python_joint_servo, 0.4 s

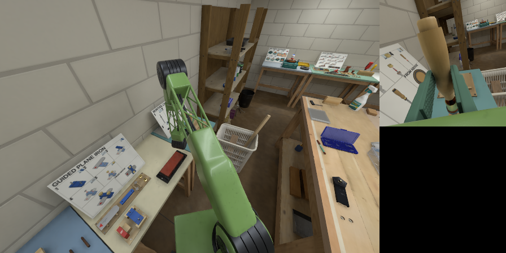R joints -16 57 132 -135 97 7, 827 40 207, 88 -48 0, -48 -88 0, 28. Torso joints 806. Base. Head -9 42. Camera 22 181 884, 74 -12 -67, -16 -99 0
arm.servo_j([-0.275, 1.003, 2.303, -2.356, 1.692, 0.117])
arm.gripper.move(0.028)
torso.move(0.806)
base.move(0.000, 0.000, 0.000)
head.move(-0.164, 0.729)

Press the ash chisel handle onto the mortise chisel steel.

arm.servo_j([-0.275, 1.055, 2.286, -2.353, 1.717, 0.142])
arm.gripper.move(0.000)
